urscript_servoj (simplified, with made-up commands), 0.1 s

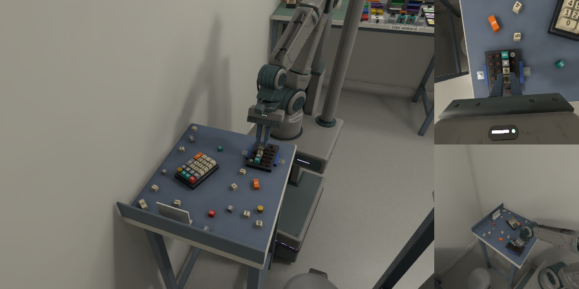R joints 24 -19 21 141 16 40 -22, 362 17 910, 30 4 -95, 15 -99 0, 14. Torso joints 363. Base. Camera 1063 278 1563, -63 -40 -66, -50 87 -4
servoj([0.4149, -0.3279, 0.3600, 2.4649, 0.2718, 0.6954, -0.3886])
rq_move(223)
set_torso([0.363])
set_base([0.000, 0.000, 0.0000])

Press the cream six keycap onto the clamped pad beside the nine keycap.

servoj([0.4145, -0.3255, 0.3593, 2.4625, 0.2710, 0.6967, -0.3911])
rq_move(255)
set_base([0.000, 0.000, 0.0003])
